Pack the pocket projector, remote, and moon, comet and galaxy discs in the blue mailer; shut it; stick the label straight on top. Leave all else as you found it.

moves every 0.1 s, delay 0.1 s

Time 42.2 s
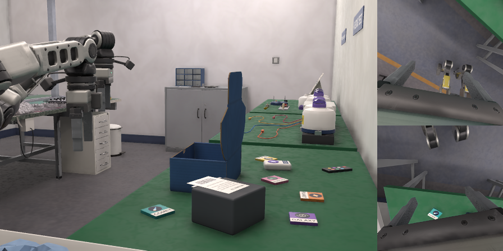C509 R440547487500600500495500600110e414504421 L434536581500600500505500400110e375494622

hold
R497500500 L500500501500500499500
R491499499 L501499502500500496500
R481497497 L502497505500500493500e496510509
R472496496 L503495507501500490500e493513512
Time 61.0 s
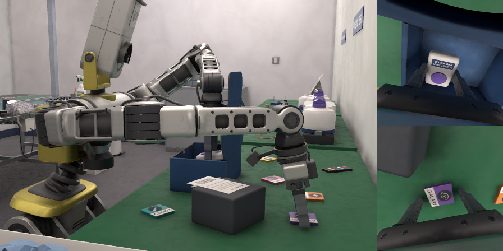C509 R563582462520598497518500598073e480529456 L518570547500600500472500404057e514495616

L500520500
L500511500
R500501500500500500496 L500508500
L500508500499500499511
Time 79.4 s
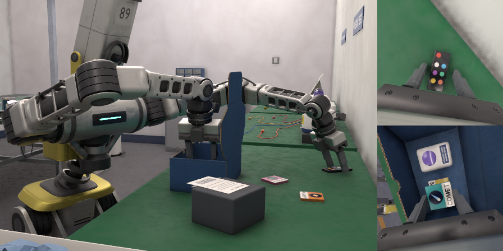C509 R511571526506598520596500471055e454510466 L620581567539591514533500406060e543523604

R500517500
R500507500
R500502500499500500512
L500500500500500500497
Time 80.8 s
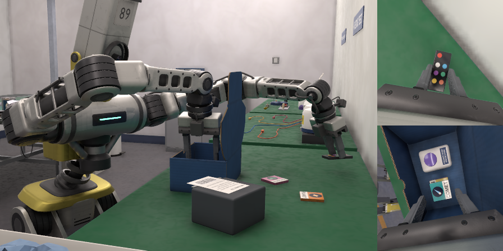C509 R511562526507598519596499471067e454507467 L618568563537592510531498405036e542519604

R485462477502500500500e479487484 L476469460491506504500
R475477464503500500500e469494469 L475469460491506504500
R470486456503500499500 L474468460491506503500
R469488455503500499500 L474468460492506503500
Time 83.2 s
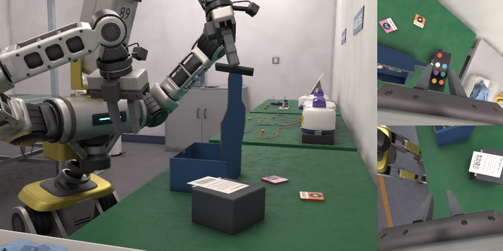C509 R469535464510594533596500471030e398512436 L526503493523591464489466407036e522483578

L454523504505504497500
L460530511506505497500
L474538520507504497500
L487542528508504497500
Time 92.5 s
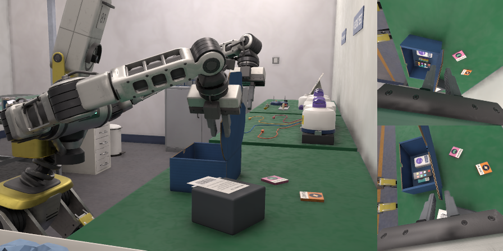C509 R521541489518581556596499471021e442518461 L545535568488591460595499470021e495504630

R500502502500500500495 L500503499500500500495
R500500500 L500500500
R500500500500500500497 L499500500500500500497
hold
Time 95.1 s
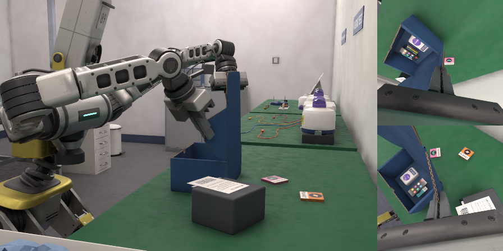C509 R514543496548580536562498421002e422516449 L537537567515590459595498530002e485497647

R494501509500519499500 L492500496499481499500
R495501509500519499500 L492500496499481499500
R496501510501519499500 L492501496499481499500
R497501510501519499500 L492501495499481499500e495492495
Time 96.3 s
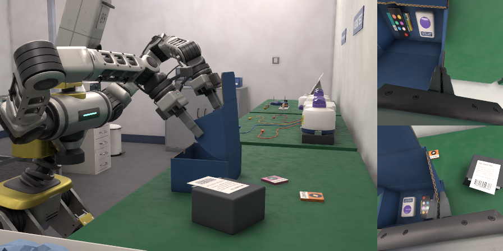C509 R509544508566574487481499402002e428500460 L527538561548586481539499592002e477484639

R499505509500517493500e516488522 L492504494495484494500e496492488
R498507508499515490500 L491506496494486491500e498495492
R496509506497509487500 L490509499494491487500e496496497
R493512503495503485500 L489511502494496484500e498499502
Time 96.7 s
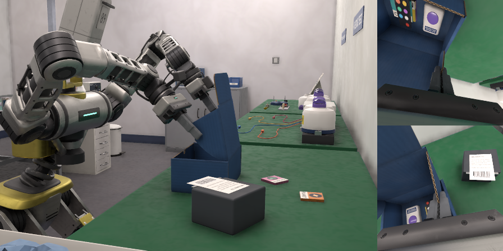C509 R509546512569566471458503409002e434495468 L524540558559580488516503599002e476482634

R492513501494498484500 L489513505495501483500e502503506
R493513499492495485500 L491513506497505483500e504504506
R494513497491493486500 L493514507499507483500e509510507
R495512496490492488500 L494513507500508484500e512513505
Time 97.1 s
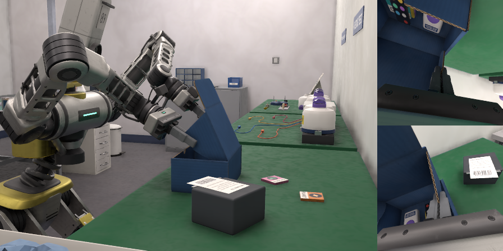C509 R506552513583545468461506408002e437497469 L520545560577562483518505598002e477482636

R496509496492494491500 L496510505500507488500e509510503
R497506497494496494500 L497507503501505492500
R499503499 L498504502
L499502501500500499500
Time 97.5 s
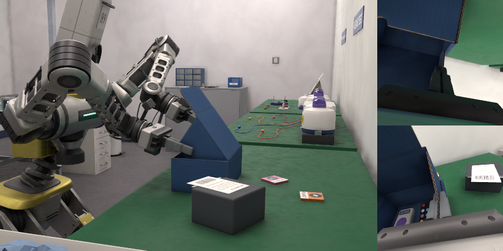C509 R504556512592528472471501404002e439500468 L518549562585546474529500596002e480486637

hold
hold
L500501500500500500516
hold
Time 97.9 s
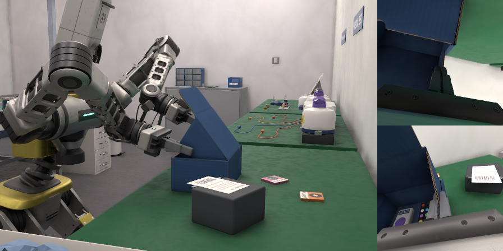C509 R504556512592527473471500404002e440501468 L518549562585545474529500596002e480486637

hold
hold
L499499500
L496497501501500503500
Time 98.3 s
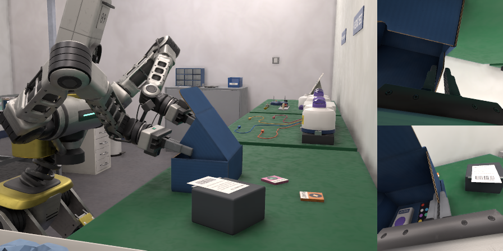C509 R504556512592528472471500404002e439501468 L518550562585545474529500596018e481486637

L490494503502500506500
L481489506503500510500
L474484509505500514500e484494521
L477479509508503514500e489501525
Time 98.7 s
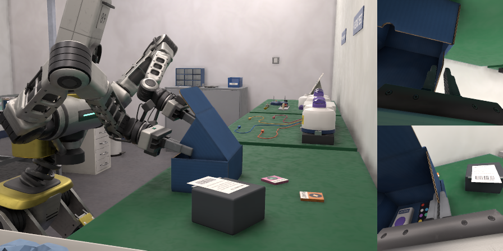C509 R504556512592528472471500404002e439501468 L513547563581553476529500596018e477484640

L487476507510507512500
L498474505512511509500
L506473504513514506500
L510474504513514505500
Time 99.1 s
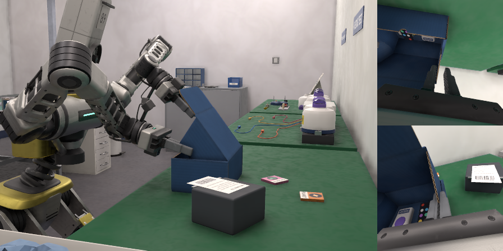C509 R504556512592528472471500404002e439501468 L507537566569569477538493592018e473485650

L511474504513514504500
L510473503513515504500
L511474504513514504500
L511474504513514504500
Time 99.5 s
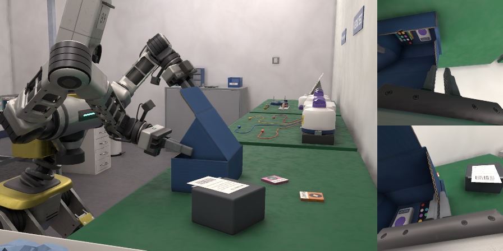C509 R504556512592528472471500404002e439501468 L511526568559578478557480580018e473487652

L510474503513515504500
L509476501513515504500e501493486
L509479499513515504500
L507483494512515504500
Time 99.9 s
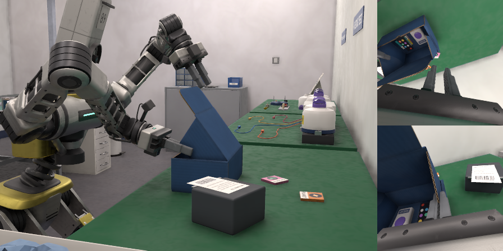C509 R504556512592528472471500404002e439501468 L515515569549585482574471561018e474485648

L505488488511516504500
L503495482510516505500
L502500478509516505540
L501504475508517505540
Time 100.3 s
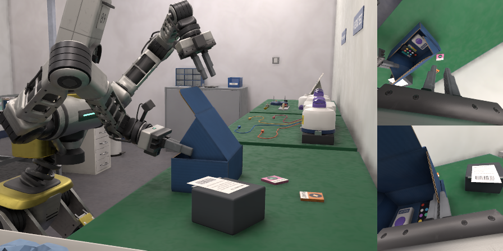C509 R504556512592528472471500404002e439501468 L518509565539591486587469537018e477483638

L499507472507517506533
L498508471507517506500
L498508471507517506500
L499508471507517506500
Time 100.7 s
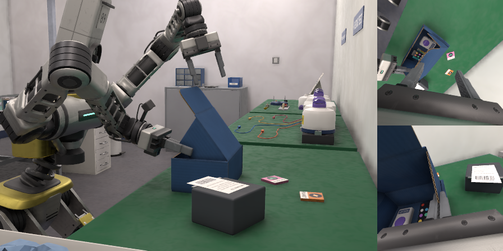C509 R504556512592528472471500404002e439500468 L518512553527596489596474511072e481484624

L499508471507517505500
L499508472507516505500
L499507474506515505500
L499506480505512504500
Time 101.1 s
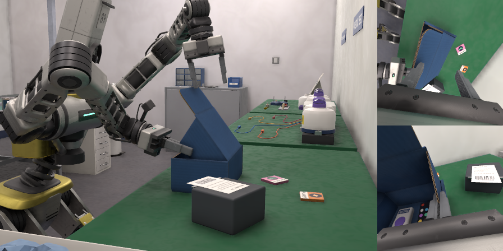C509 R504556512592528472471500404002e439500468 L517515541517598493597482484072e483488607

L499504488503508502500
L500501495501503501500
L500500499
L500500500
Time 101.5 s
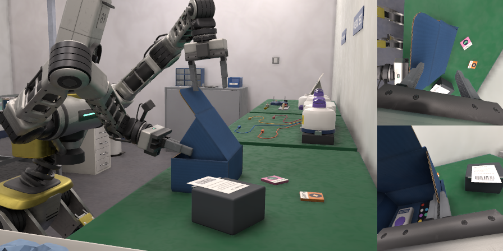C509 R504556512592528472471500404002e439500468 L517517535512599496595488471072e482490597

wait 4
L501500500
hold
hold
hold
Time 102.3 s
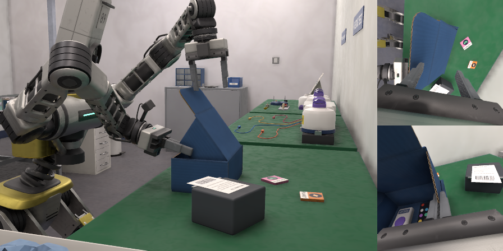C509 R504556512592528472471500404002e439501468 L517517535512599496595488472072e482490597

L496504501
L491508502
L487513504
L484518505500501501500
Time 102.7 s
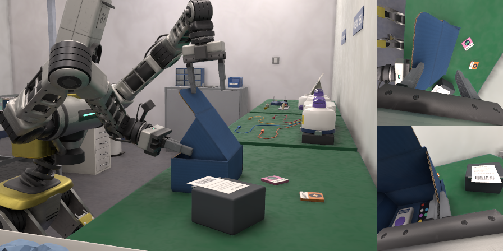C509 R504556512592528472471500404002e439501468 L515519536512599496595488472072e483490600

L485523504501501502500e505500516
L489525503
L494527502501500502500
L498528501
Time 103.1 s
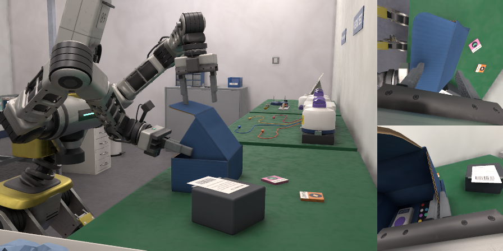C509 R504556512592527472471500404002e440501469 L509528537510599497595489471072e485490606

L504528499
L508527497501500501500
L511525496501500502500
L512522496
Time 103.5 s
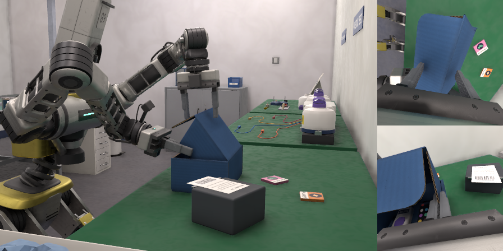C509 R504556512592527472471500404002e440501469 L511539537508600498595492471072e489494607

L510516497499500497500
L507510498498500493488
L505504499497500492500
L504502499498500494500
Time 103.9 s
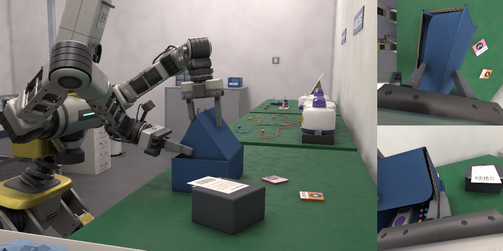C509 R504556511592528472471500404002e440501468 L514544536512599496595487471061e490497607

L503502499499500496500
hold
hold
L501501500500500500497
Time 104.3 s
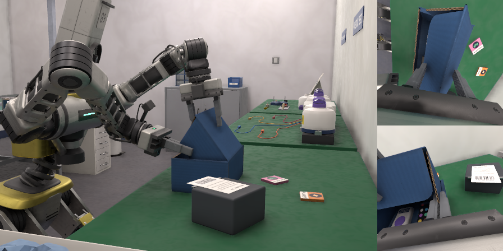C509 R504556511592528472471500404002e440500468 L515544535517598495594483472060e490496608

hold
R500500500500500499512 L501501500500500500497
hold
hold
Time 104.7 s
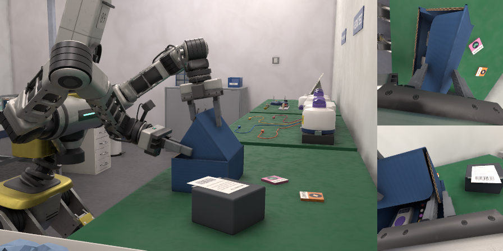C509 R504556512592527472471500404014e440500469 L515544535517598495594483471056e490496609

hold
R499500500500500501500
R497500501501500503500
R494498502502500505500
R489497503503500510500
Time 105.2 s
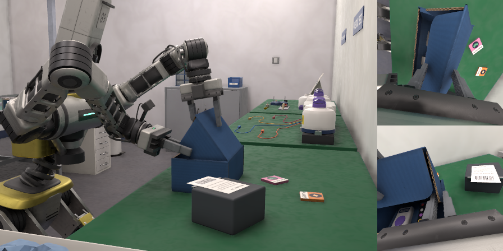C509 R504556512592529472471500404014e439500468 L515544535517598495594482471056e490496609

R484495504504500514500
R481494506505500516500e478484495
R480494506506500517500e477485496
R481493503508501516500
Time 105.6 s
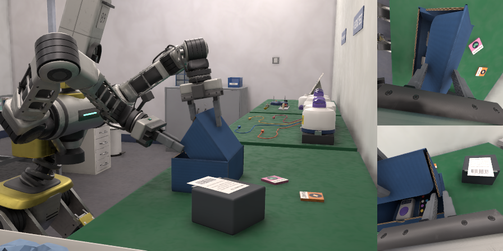C509 R497554513585547474471500404014e432496466 L515544535517598495594482471056e490496609

R484493497510502512500 L500501500500500500500
R492494489513504505500 L499503500500500498500
R500496481515506498500 L498505500499500495500
R505497477516508495500 L496508501497500491500
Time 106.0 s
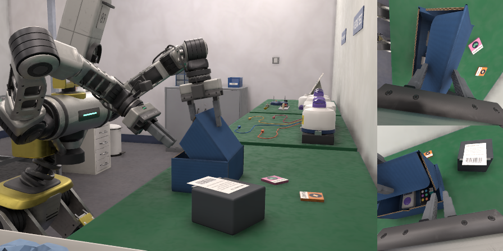C509 R491551512575563480468509406014e422495460 L515544536518598494594481472056e490496609

R505497477516508494514 L494512502496500487500e495490513
R505495477516508493500 L494514502495500484500
R505495477516508493500 L494516502495500483500
R506495478515508494500e476519485 L495516502495500484500
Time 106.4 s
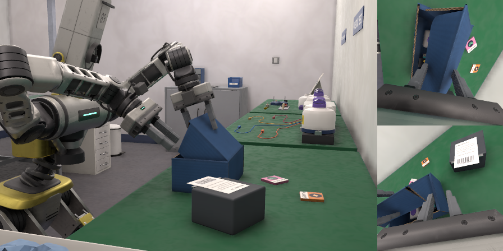C509 R493549503578561486459534415028e412505450 L513548536535593489589463473055e488492614

R505495478515508494500e477518488 L496515501496500485500
R505495478516508493500e477519489 L497511501497500489500
R505496477516508493500 L498507501498500495500
R505496477516508494500 L498503501501500503500
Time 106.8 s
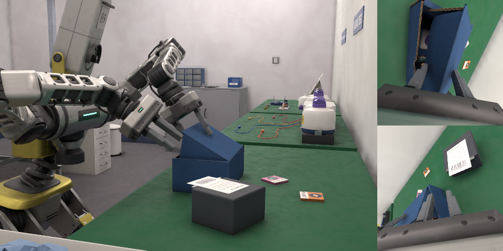C509 R495547493583556491455556431028e402513444 L511554537554582484579443476056e486489615

R505495477515507494500 L497501501504500510506
R505496478515507494500 L496501502505500515500
R505498479516508494500 L495501502505500518508
R504501482516508494500 L493502502506500520500
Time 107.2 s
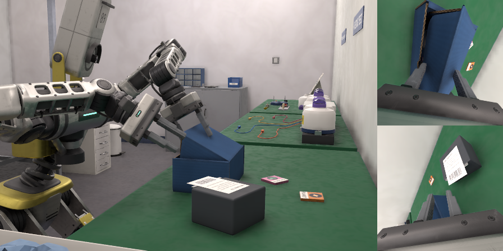C509 R497545484586550494454574451028e394521441 L509554537546588486584452475063e487491615

R503505485516507494500 L492503502506500519510
R503510489517506494500 L491504502505500517500
R502513492517506495500 L492505502504500515500
R501517495517505495500 L494508502504501512500
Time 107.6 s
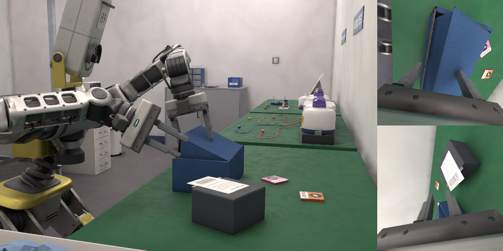C509 R499547477590544496457587476028e389527440 L506555538522597493593477472080e490495614

R501520498517505495500 L495510501503501509500
R501523500517505495500 L497510501502500505500
R501522501517504495500 L498510500
R500517501513503497500 L499508500
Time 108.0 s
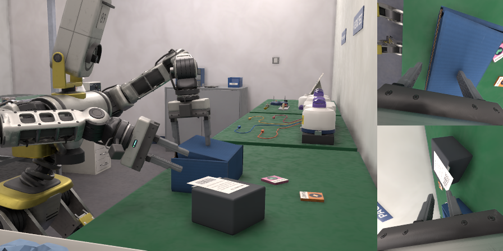C509 R500555476593537499463593501028e386532440 L505558539509600497595490471080e492499612

R500511500508502498500 L499505500500500501500e499499500
R500508501506502498500 L500503500
R500507501506501499500e500509500 L500503500e500500501
R500507501506501499500e499514500 L500504500e501502500
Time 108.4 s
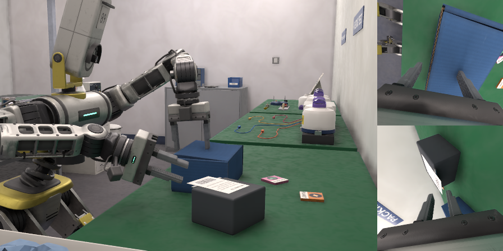C509 R500561476594533501467593517028e385535440 L504560539509600497595491471080e492499612

R500508499505502499500e498516500 L500504500e501502499
R500507500504501499500e498516501 Le501502499
R500506500504501499500e498515502
R500504499503501499500e498510501
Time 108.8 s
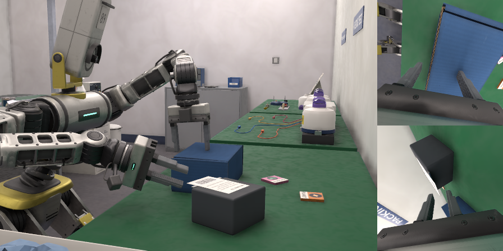C509 R500564476595532502468592524028e385541440 L504561539509600497595491471080e493499612

hold
hold
hold
R507501500
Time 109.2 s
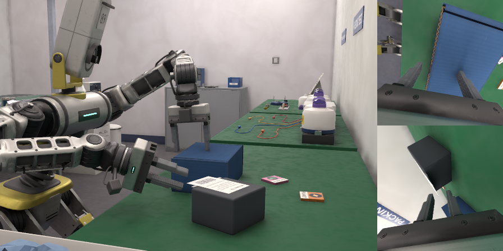C509 R500564476595531502469591527028e384544441 L504561539509600498595491471080e493500612

R513502499500501500500e514511500
R518501498e517514500
R518501496e516515501
R516498494e512512501
